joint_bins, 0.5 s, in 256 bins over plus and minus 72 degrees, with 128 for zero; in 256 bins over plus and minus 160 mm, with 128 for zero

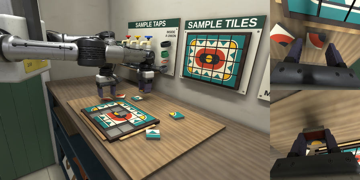R joints 88 2 -97 53 93 -83 24, 643 15 74, 0 0 -100, 46 -89 0, 47. L joints 94 14 -107 105 90 -74 34, 437 -17 54, 0 0 -100, -83 -55 0, 60. Torso joints 245. Base. Camera 556 -833 352, 4 95 -32, 100 -3 2

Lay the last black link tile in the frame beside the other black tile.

132 160 125 174 125 131 135 103 128 128 128 128 128 128 128 163 128 128 128 128
